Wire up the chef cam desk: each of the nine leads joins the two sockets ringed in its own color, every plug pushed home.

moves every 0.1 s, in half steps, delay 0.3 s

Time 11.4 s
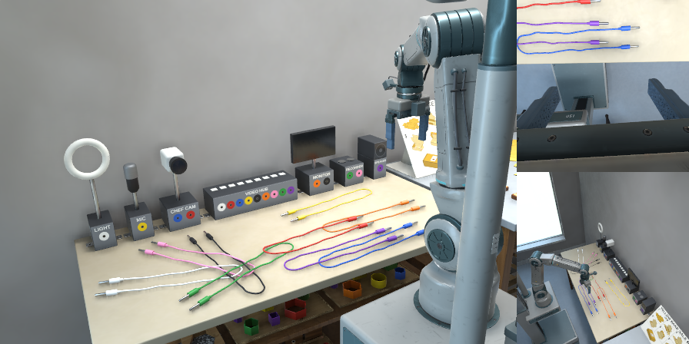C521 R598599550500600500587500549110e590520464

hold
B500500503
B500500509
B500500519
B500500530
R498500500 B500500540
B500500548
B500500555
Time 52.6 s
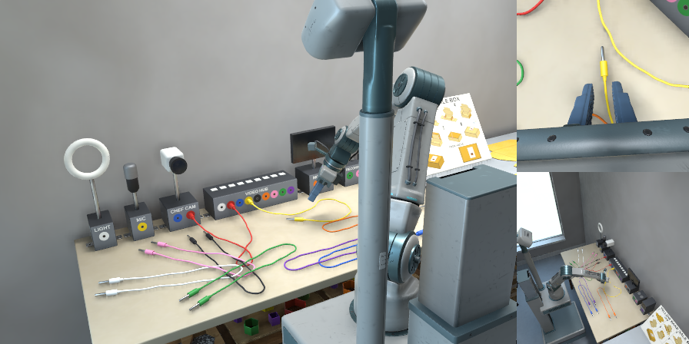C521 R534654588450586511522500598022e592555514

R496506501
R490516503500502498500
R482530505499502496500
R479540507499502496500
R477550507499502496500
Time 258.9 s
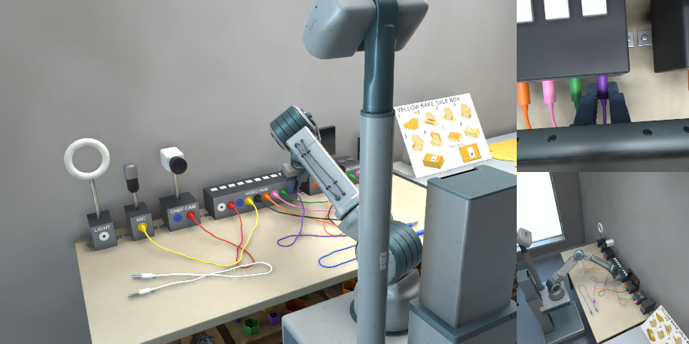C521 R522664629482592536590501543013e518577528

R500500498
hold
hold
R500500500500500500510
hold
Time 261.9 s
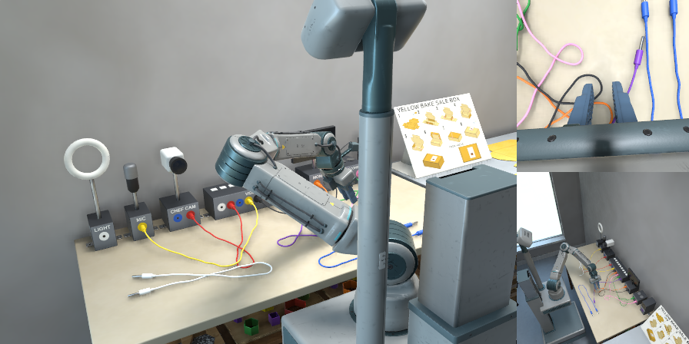C521 R569649566545588517535500406022e485586491

R521524489
R510516499
hold
hold
hold
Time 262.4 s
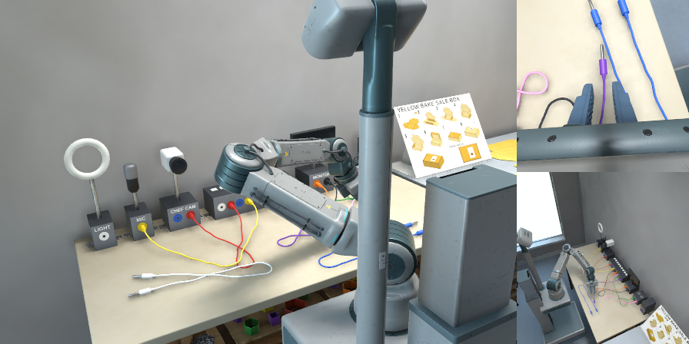C521 R576654560548587510521500402022e485589495

R502506502
R506512501
R514522502500502498500
R519530503
R523542507e507514533
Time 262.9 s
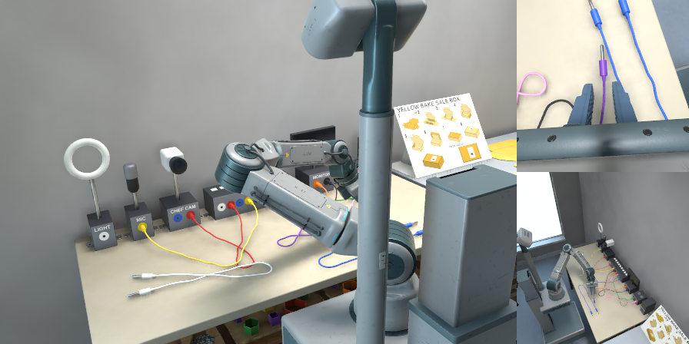C521 R577656561548587510521500402022e485589496

R525548507
R525548507500502500500
R521544505
R517536504
R510530503
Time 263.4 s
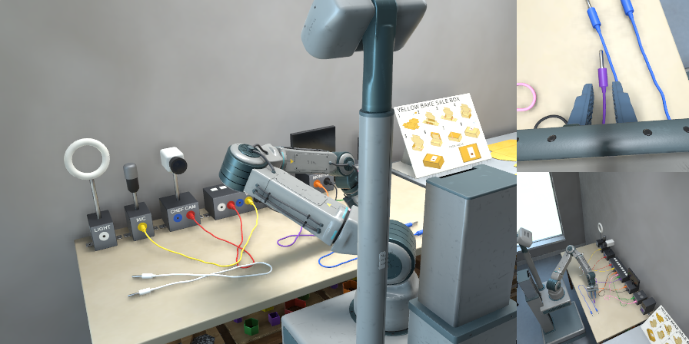C521 R583666562549587509520500402022e487592504

R506522501
R504514501
hold
hold
hold
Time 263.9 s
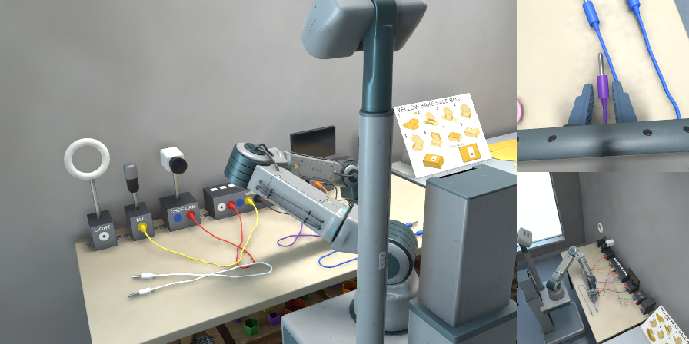C521 R585673563549587509519500402023e489593509

hold
R502506502500500500477
hold
R500506502
hold
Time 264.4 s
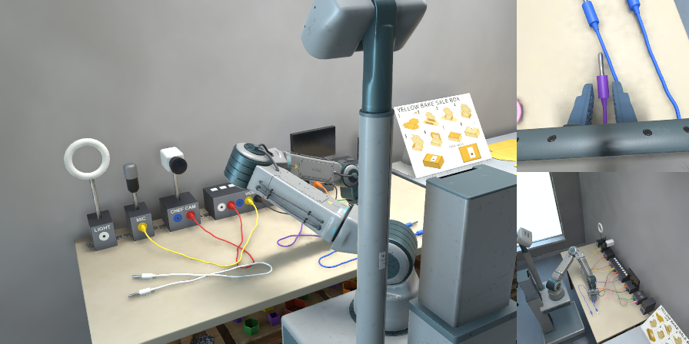C521 R585673562549587509519499402015e489593509

hold
hold
R501492504
R503474506502498500500
R506448515500496500500e505484493
R512430529498490498500e512478500
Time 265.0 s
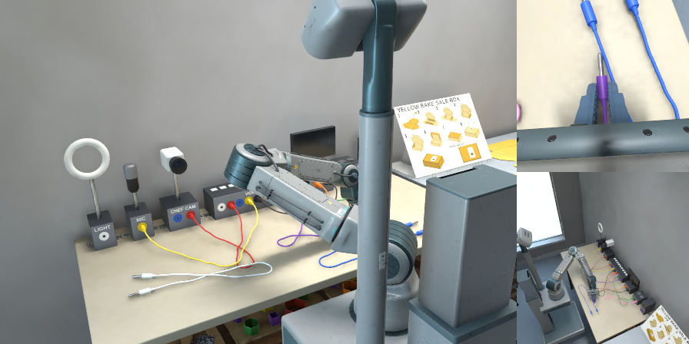C521 R585672563549587508519499402012e489593509

R524428553492474497500e531464516
R533432574487458494500e549454531
R538446585485448492500e558454538
R539460589484446490500
R539474591484444488500
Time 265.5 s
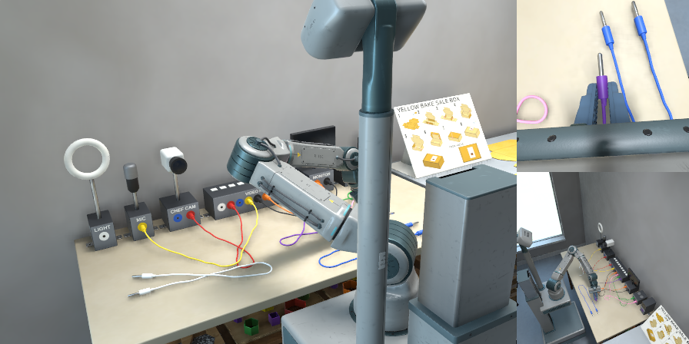C521 R589658571548587512532495406012e495585511

R539482591486444488500
R540490593488444486500
R542496593490444485500
R540500595492444483500
R540500593494444483500e574488540
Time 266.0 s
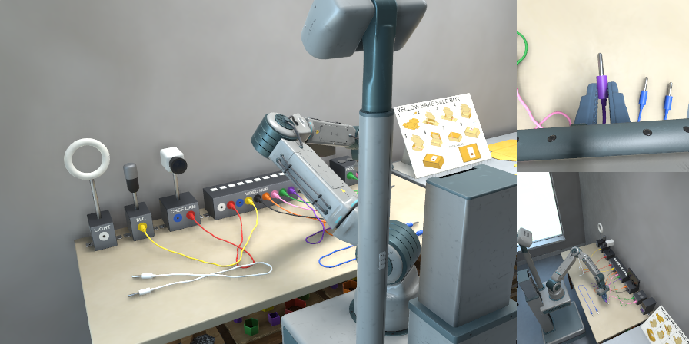C521 R600650598548584525575476439012e513576523

R540502593495444482500
R540504593497444482500
R540508593499444482500
R538514594499444482500
R540524593501444482500
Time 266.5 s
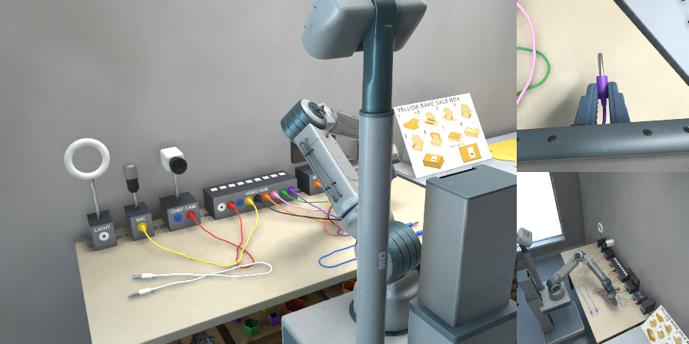C521 R610650620544580541590462479012e534572533

R537530590504446483500
R531536587506452485500
R520540584507462489500
R506542570505476493500
R493538553502488498500
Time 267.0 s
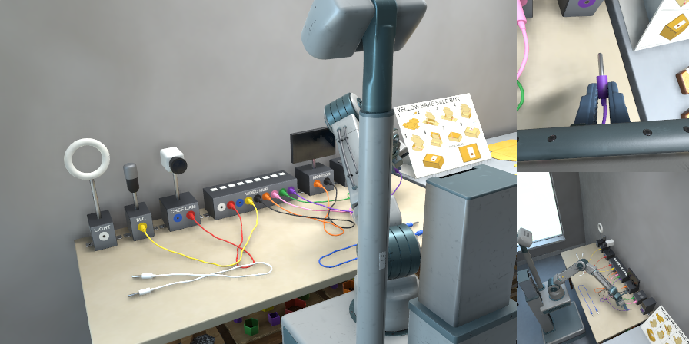C521 R620655645531573561582447523012e564575542

R489528534
R491520520
R495508509
R496502503
hold
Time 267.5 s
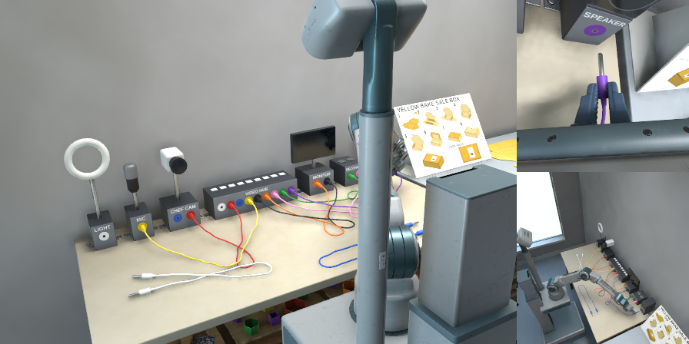C521 R621664660524571567575443534012e571585548

hold
R497500507500498500500
R494500513
R492502517502498498500
R491502520
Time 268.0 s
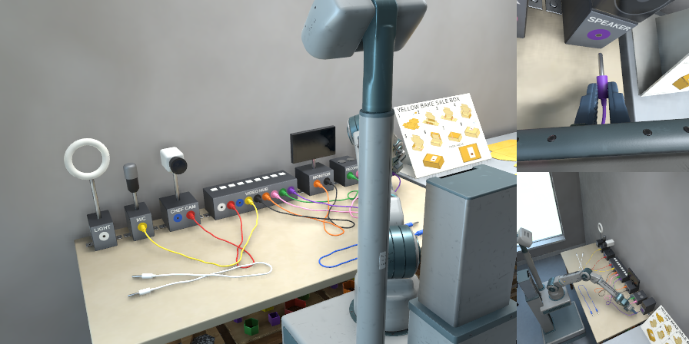C521 R620664660523571567575443534012e571586549

R492500515
R494498513
R493500511e489516508
R493500511
R492500513
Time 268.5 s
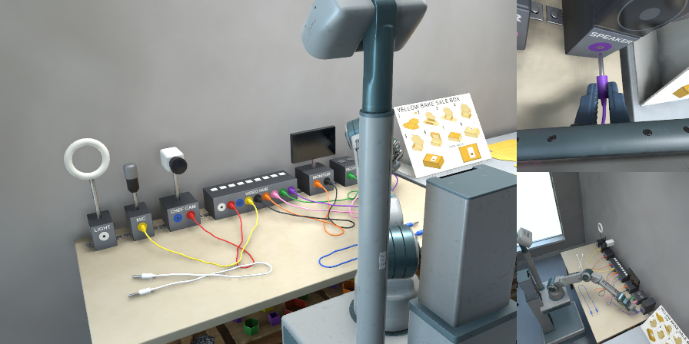C521 R618664664524570567574442534012e570590551

R492498517
R489502522
R489500522
R486500526
R486500528
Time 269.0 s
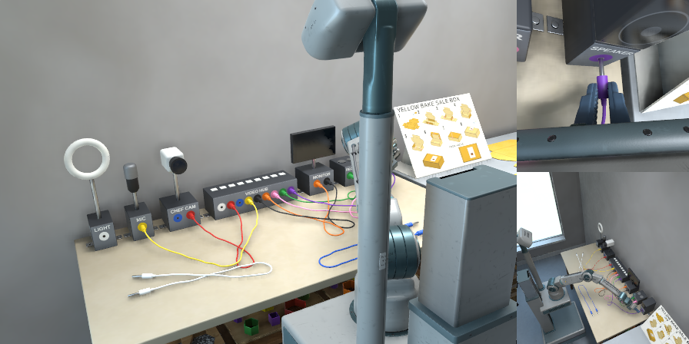C521 R617664668524570567574442534012e568595553

R482500531502498502500
R481500535
R479500535
R483500525
hold
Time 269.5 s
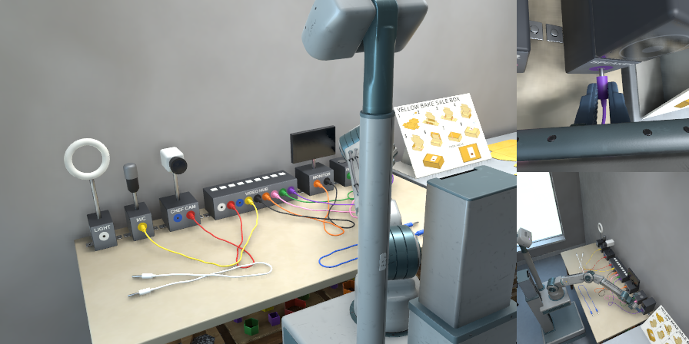C521 R615664672524571566574443535012e567601555

hold
R490500512
R494500503
R494500501
hold
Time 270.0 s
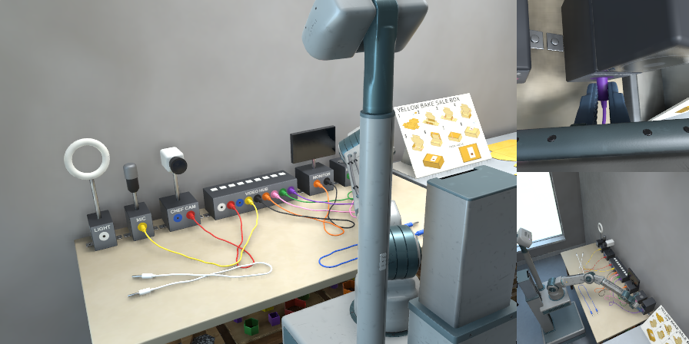C521 R615664673525571566574442534012e567602556

R494500503
hold
R494500503500498502510
hold
hold
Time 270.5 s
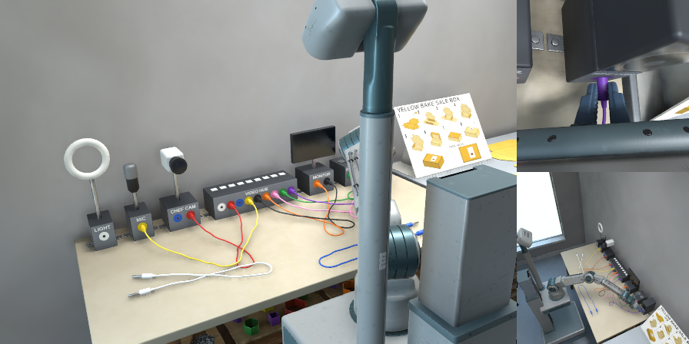C521 R615664673524570567574442534012e567600555

R504500499
R506496497
R500488488
R495478477
R490464457500502500500
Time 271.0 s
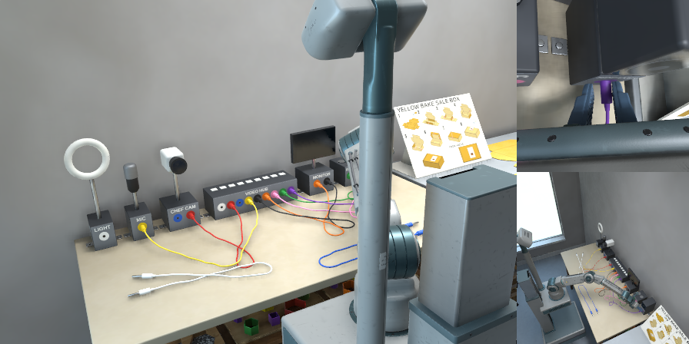C521 R614664673523570567574443535022e567600555

R487456435498508502500
R485454407497520507500
R484458387494534513500e419420445
R486468375495546519500e404438447
R492478372495554521500e404456449
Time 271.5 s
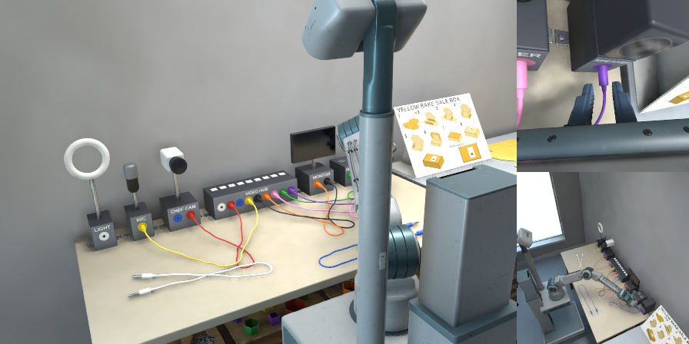C521 R612656662525571566576443532022e560582547

R494488370495558523500e410470452
R494492370497558523500e416478451
R492496370501558522500
R494500370503558522500
R494500370505558521500
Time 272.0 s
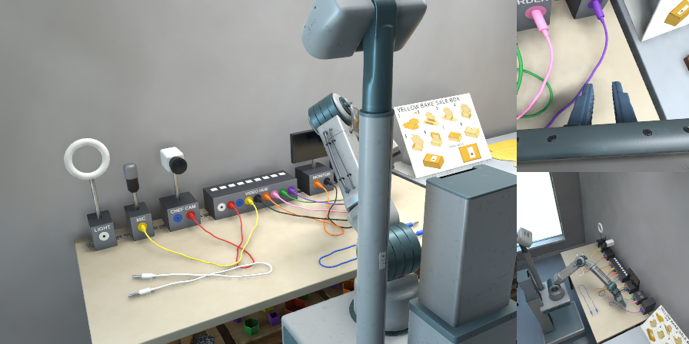C521 R609650629537579549591459496022e538570533

R492500370507558521500e440488448
R491500368509558521500e442490448
R492498370511558519500e446492445
R492498370512558516500e447492443
R492498372514556516500e449496443
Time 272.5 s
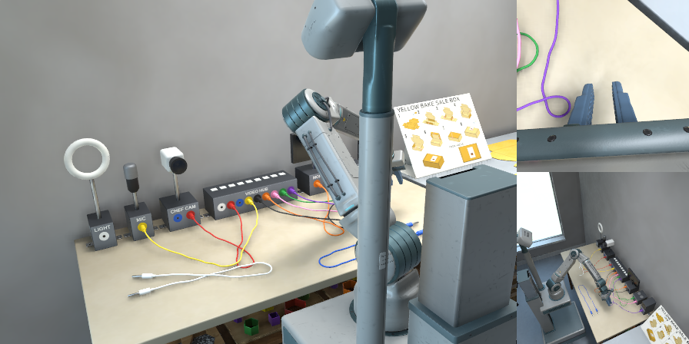C521 R607650591542585531581480444022e523564518

R493498380514548512500e456498446
R495500394511538508500e463498451
R501510421507526505500
R507520447503514504500
R510524474500506502500
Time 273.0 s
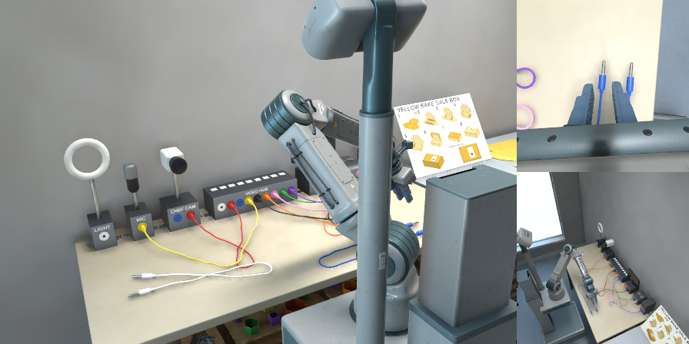C521 R605649561543587523552497415022e512562503

R509518493
R504510501
hold
hold
R502506502
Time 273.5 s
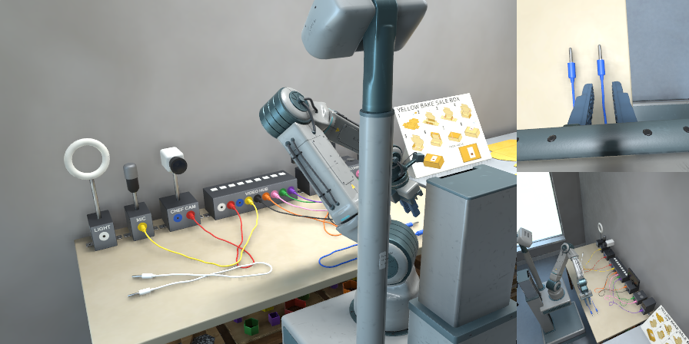C521 R607654552543588521544500410022e514560502

R507512503
R513522506
R518532510502500498500
R520542513
R522548511
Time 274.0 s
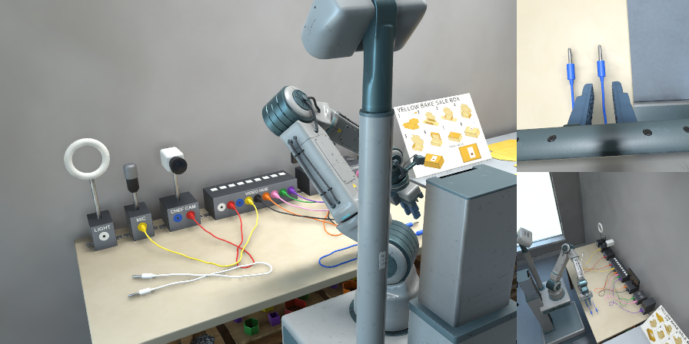C521 R608658553544588521544500410022e517559505

R522548511
R520544509
R515536508500502500500
R511528505
R505520503
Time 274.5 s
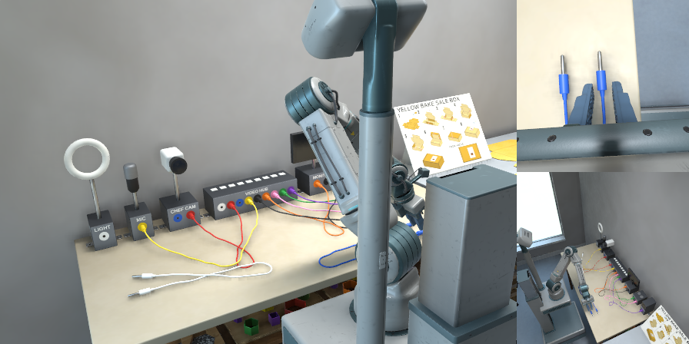C521 R613669556544587522544500410022e532556513

R502514502
hold
hold
hold
R500500500500500500478
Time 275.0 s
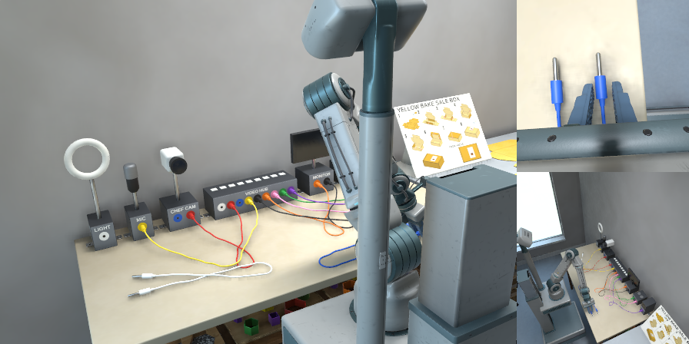C521 R615674556545587521543500410022e539555516

hold
hold
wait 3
R500488500e481504497
R498470502e454510490
R486448504500496500500e424518476
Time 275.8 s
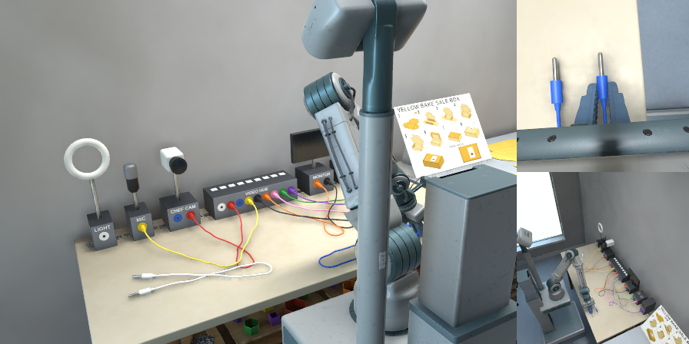C521 R615674556545587521543500410012e539555516

R469432508500494500500e408520461
R437424515502486500500e404514437
R410428523500476500500
R393442525500464500500
R383458529500458498500
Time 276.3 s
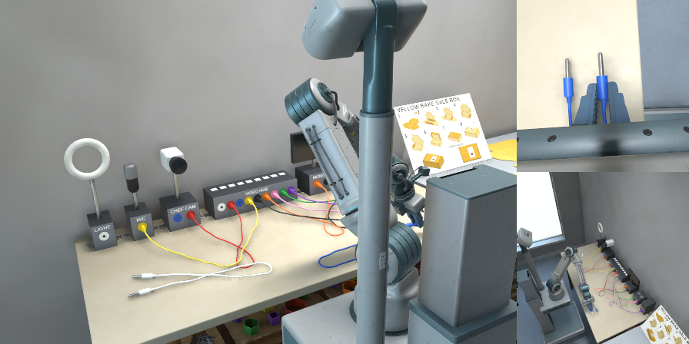C521 R610662558543587523546500411012e521558507

R377476530500454500500
R373488532500454500500
R374496534500454500500e499486437
R374500534500452500500e505486451
R373500532502452502500e511486462
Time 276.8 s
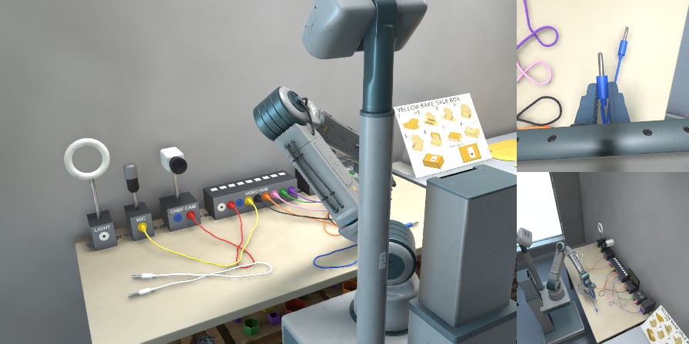C521 R577650566532587538577500436012e509556484

R373500530502454502500e516484471
R371500532500454500500
R371500532500454500500
R373500532500454502500
R373500532500452502500
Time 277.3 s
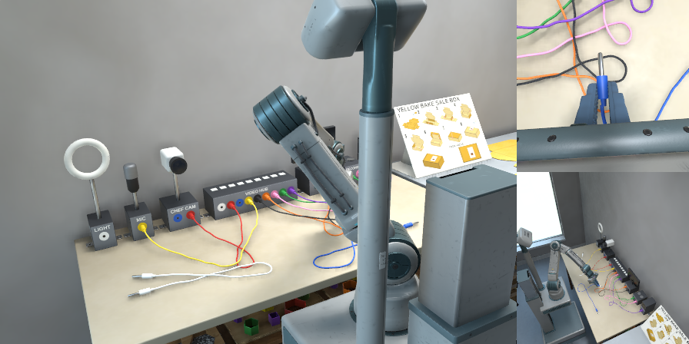C521 R547649573515586548595500470012e511553475

R373504532500452500500e510498525
R373510532502454500500e501506532
R375522530502454502500e496510543
R383530531500458502500e491518554
R398538533500468502500e480528555
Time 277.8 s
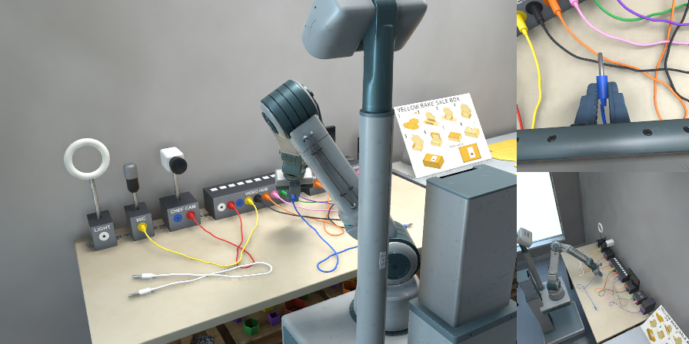C521 R513650582494587550599499512012e513553479

R414542536500478502500
R439542537500486500500
R463536538
R480526529
R491516520
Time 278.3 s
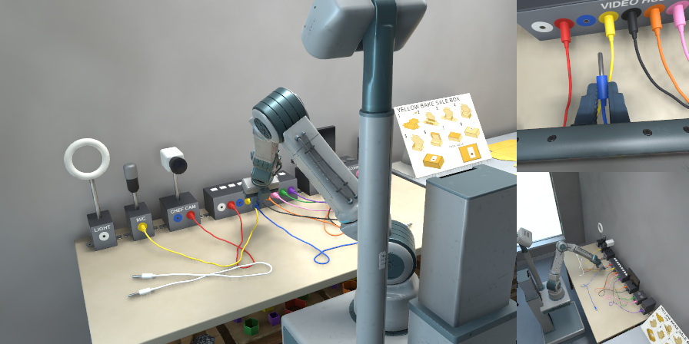C521 R484660591479586546591500542012e507560492

hold
hold
hold
hold
hold
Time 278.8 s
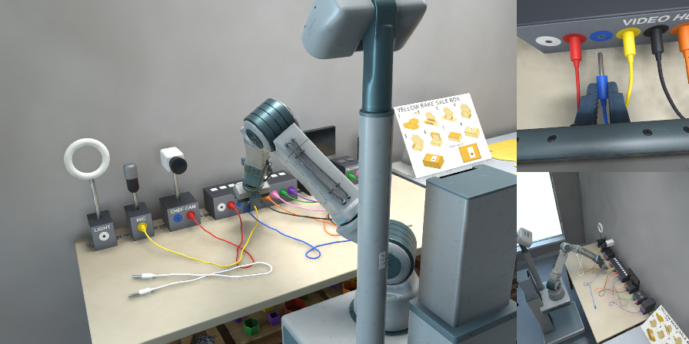C521 R481664595479586546591500542012e504564496

R501500506
R500502514
R497502519
R495500519
R494498515502500502500
R496498513
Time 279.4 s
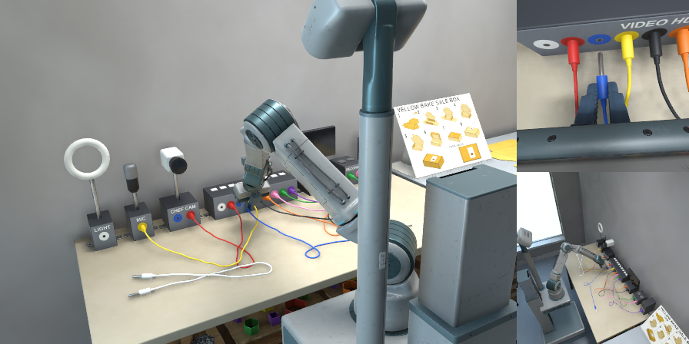C521 R481665598479586546591500542012e504566498

R495498511
R495500511
R494500513
R492500517
R491500521
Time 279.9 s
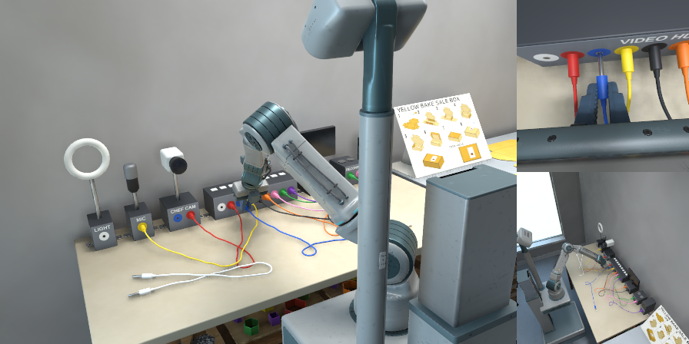C521 R479664601478586546591500542012e503567500

R489500522500500500500
R488498526e485522510
R488500526
R486498530
R485498535
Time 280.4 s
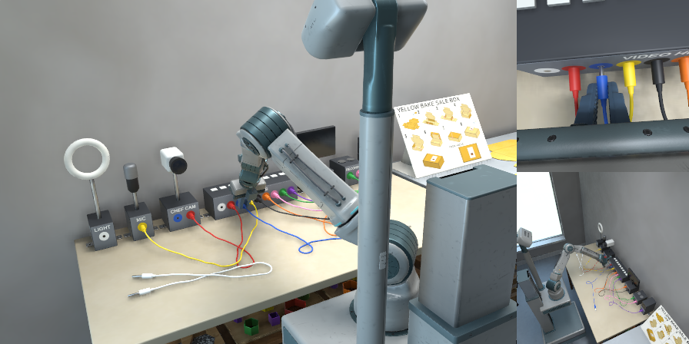C521 R478665605478587545591501542012e501571502

R486500528
R489500524
hold
hold
R494500513
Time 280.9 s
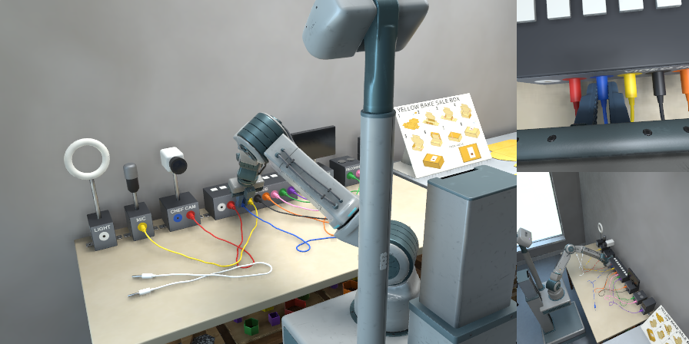C521 R476664608479587544591500542012e499575504

R497500505
R498500502
hold
hold
R499500504502500500510
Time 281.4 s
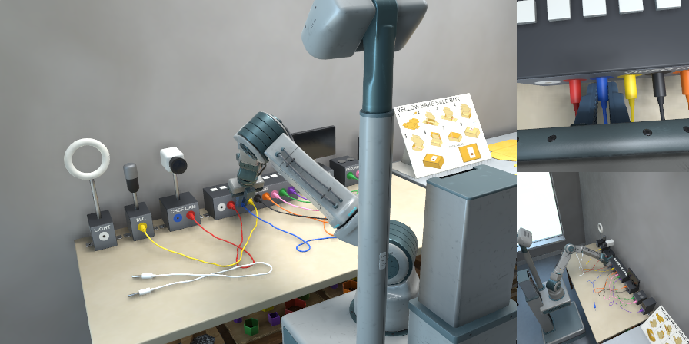C521 R476664608478586546591500542012e500573504

hold
hold
hold
R502496498
R503486493
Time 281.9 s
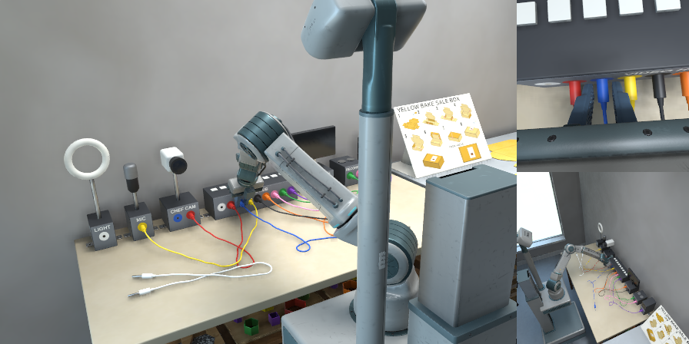C521 R476665608479586546591500542022e500573504

R510474486
R527460476500502500500
R546452465500506500500
R573452459498522500500
R597460456498536500500e509466438
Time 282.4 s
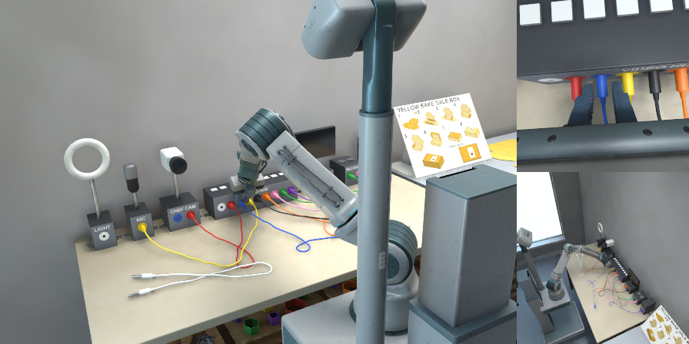C521 R479660606479586547591500542022e502569500

R607472456498548500500
R609482458500556500500
R609490460500560498500
R609496458498560498500
R609500458498560500500e457534468
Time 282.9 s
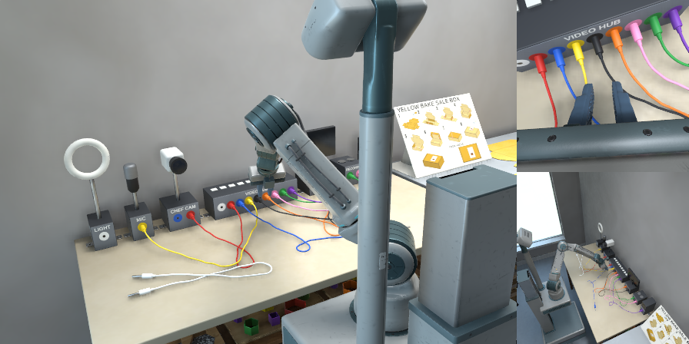C521 R503650594494586551600501510022e504561486

R609500460498558500500e454540478
R607500458500558500500e456542488
R609500458500560498500e462544499
R609500458498560498500e465544513
R609500460498558500500e471544526
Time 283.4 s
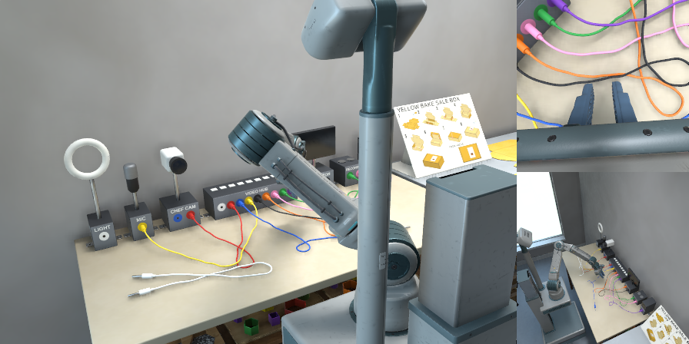C521 R534650582523587544588501453022e494568478

R609500460500558500500
R609500458500558500500
R607498458498558500500
R607498460498556500500
R602500463498550500500
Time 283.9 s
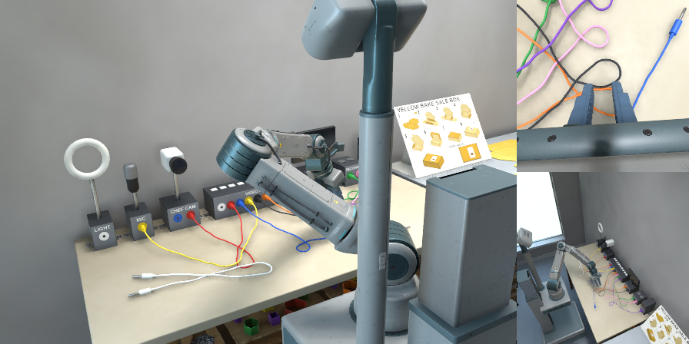C521 R563649571542587526552501414022e488579485

R594504464500540500500
R575514473500526498500e518510554
R554522484500512498500e514508542
R530522496500504500500
R516518500500502500500
